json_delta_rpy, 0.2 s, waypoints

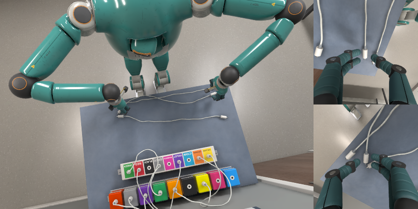R 350 -191 48, 0 -4 -100, 67 74 -3, 24, tips 0 -21 145, 12 20 146, -12 20 147. L 357 302 48, -4 2 -100, -99 -17 3, 23, tips 0 21 145, 12 -20 147, -12 -20 147. Base. Camera 618 -48 992, -26 5 -97, 18 98 0

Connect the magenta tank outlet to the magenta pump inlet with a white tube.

{"right": {"position": {"x": 0.0, "y": 0.0, "z": -7.0}, "thumb": {"thumb_x": 0.0, "thumb_y": -0.6, "thumb_z": 0.3}, "index": {"index_x": 0.0, "index_y": 0.7, "index_z": 0.2}, "middle": {"middle_x": 0.0, "middle_y": 0.4, "middle_z": 0.1}}, "left": {"position": {"x": 1.0, "y": -0.2, "z": -3.0}, "rotation": {"roll": 0.0, "pitch": 0.0, "yaw": -0.5}, "thumb": {"thumb_x": 0.0, "thumb_y": 0.5, "thumb_z": 0.1}, "index": {"index_x": 0.0, "index_y": -0.3, "index_z": 0.1}, "middle": {"middle_x": 0.0, "middle_y": -0.3, "middle_z": 0.1}}, "base": {"forward": 0.1, "left": 0.0, "turn_left": 0.0}}
